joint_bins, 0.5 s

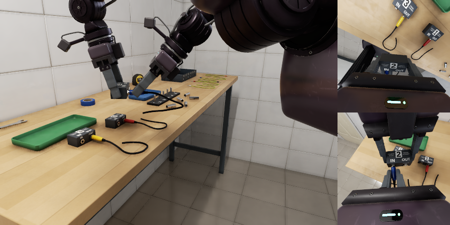R joints 102 -12 -93 86 -48 -8 -63, 390 325 162, 21 63 -74, 95 -31 0, 13. L joints -17 131 5 105 -57 49 17, 423 369 160, -9 -28 -96, 95 -31 0, 70. Torso joints 688. Camera -199 458 301, 89 -33 -31, -34 -94 1

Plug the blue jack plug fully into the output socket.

128 132 128 134 127 126 130 0 127 128 127 127 128 128 127 116 128
